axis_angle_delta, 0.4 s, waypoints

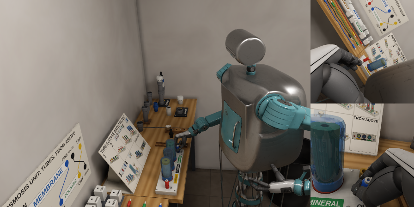R 329 -296 48, 40 37 -84, 77 -64 8, 0, tips 21 43 120, 17 56 124, 6 45 63. L 63 203 218, 24 -97 3, -91 -22 34, 96, tips 15 12 123, 21 -106 124, 4 -106 125. Base. Camera 588 1044 1017, -10 -90 -42, -98 15 -9

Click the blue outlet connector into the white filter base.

right position: 0.0 0.0 0.0; rotation: -0.19 0.55 -0.81 0.6; gripper: 0.7; thumb: -0.2 -1.5 0.3; index: -0.1 1.4 0.2; middle: 0.0 -0.2 0.3
left position: 0.0 0.0 0.0; thumb: 0.0 0.0 0.0
base: 0.0 0.0 0.0
